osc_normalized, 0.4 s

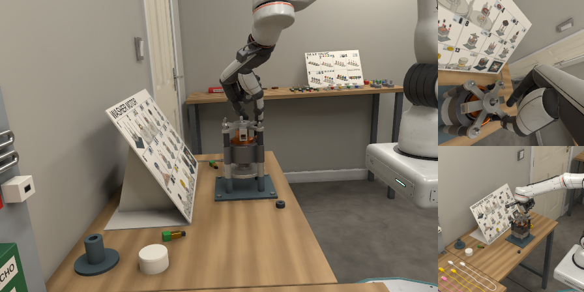R 529 -45 994, -24 -24 -94, 70 -71 0, 13, tips 18 39 178, 22 85 178, 9 62 105, -14 57 94, -30 55 85. Base. Camera 599 871 1165, 2 -96 -27, -100 0 -6

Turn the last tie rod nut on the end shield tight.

[-0.212, -0.004, -0.006, 0.000, 0.000, 0.000, 0.91, 0.003, -0.002, 0.001, -0.007, 0.002, 0.001, 0.000, 0.000, 0.000, 0.000, 0.000, 0.000, 0.000, 0.000, 0.000, 0.000, 0.000, 0.000]
